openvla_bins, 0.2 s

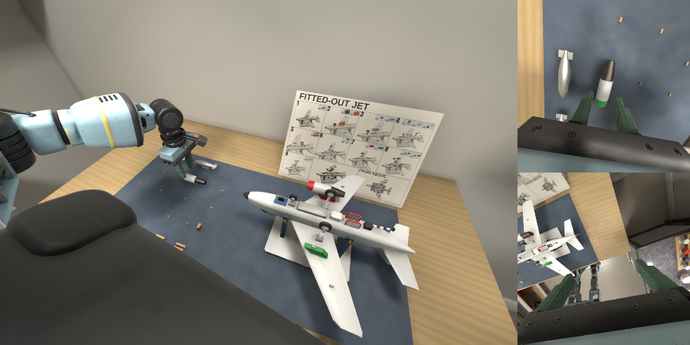R 422 52 139, 0 69 72, 88 35 -33, 110. L -248 -9 677, 0 69 72, -36 67 -65, 37. Base. Head 29 46. Camera 549, 0 -69 -72

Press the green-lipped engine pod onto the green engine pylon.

128 128 128 128 128 128 255 128 129 129 128 128 128 85 128 128 128 128 128
